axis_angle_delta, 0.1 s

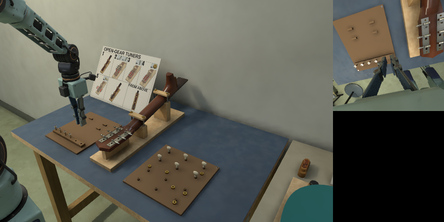R 426 278 116, 1 0 -100, 10 -99 0, 14. Base. Camera -5 -602 672, 64 59 -50, 67 -74 -2

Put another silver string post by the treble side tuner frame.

position: -2.1 3.8 -1.8; rotation: 0.82 0.43 0.37 0.3
base: 0.0 0.0 0.0
